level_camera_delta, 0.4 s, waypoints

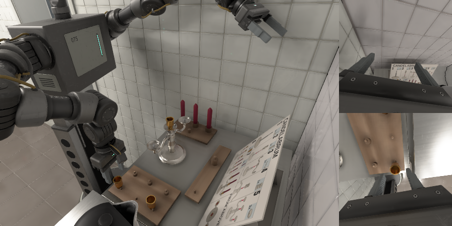R -225 546 459, 0 100 0, -49 0 -87, 56. L 316 136 625, 58 53 -62, -72 -2 -70, 110. Camera 1507, -3 54 84, 100 5 0

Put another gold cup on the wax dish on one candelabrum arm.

R502541500500500500500 L500500501
